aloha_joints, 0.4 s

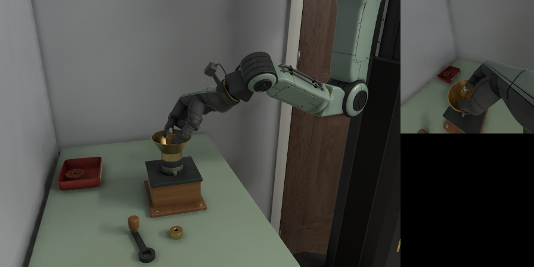R joints -16 -8 123 -41 -83 103, 547 -9 172, 61 10 -78, 16 -99 0, 22, tips 20 28 148, 20 84 150, 8 54 78, -14 51 72. Torso joints 726. Camera 704 761 504, -26 -89 -38, -96 28 0
[-0.287, -0.145, 2.147, -0.723, -1.455, 1.805, 0.19, 0.020, 0.028, 0.148, 0.020, 0.084, 0.150, 0.008, 0.054, 0.078, -0.014, 0.051, 0.072, 0.726]

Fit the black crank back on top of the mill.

[-0.287, -0.136, 2.169, -0.721, -1.479, 1.784, 0.19, 0.019, 0.028, 0.149, 0.020, 0.085, 0.150, 0.008, 0.052, 0.089, -0.014, 0.048, 0.079, 0.726]
